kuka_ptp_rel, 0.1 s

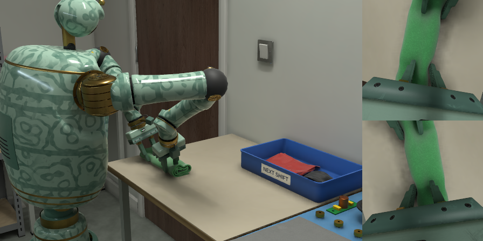R joints 105 26 -130 123 -146 48 12, 404 -54 827, 24 33 -91, 97 0 26, 36. L joints 102 33 -127 124 -147 51 5, 403 79 826, 24 -34 -91, -97 0 -26, 35. Torso joints 295. Base. Camera -459 -1491 1491, 51 81 -28, 84 -54 -2

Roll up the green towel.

R: PTP_REL {A1 0.24, A2 -0.07, A3 0.03, A4 -0.65, A5 1.04, A6 -0.59, A7 -0.65}
R: GRIP(22.5)
L: PTP_REL {A1 0.37, A2 -0.07, A3 0.08, A4 -0.40, A5 0.98, A6 -0.37, A7 -0.54}
L: GRIP(22.5)
